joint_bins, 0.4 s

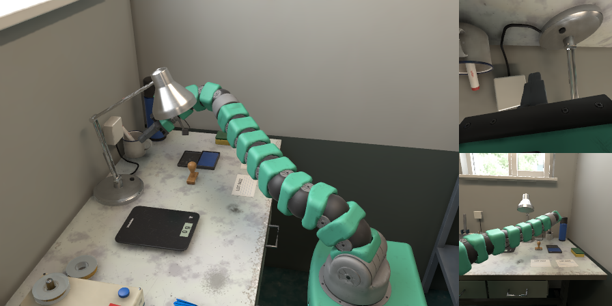R joints 24 28 15 -3 52 32 -72, 760 -395 132, 71 41 -57, -50 87 0, 0. Torso joints 151. Camera 215 813 840, 16 -84 -51, -98 -18 0

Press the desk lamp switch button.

134 124 108 134 93 128 113 0 128
